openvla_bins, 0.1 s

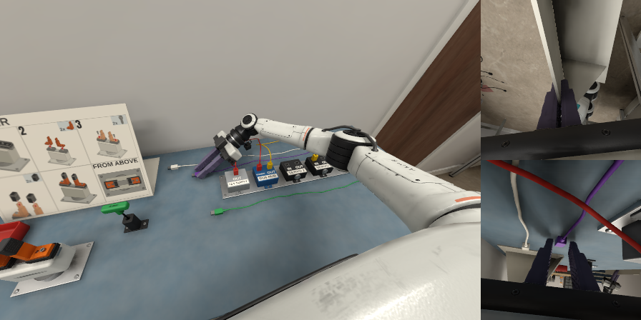R -153 44 602, -74 65 17, 42 65 -64, 28. L -561 610 139, 53 61 58, -37 -45 81, 3. Base. Head -20 46. Camera 1334, 0 -70 -72

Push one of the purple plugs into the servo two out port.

128 129 129 128 128 128 56 128 128 128 128 128 128 1 128 128 128 128 128
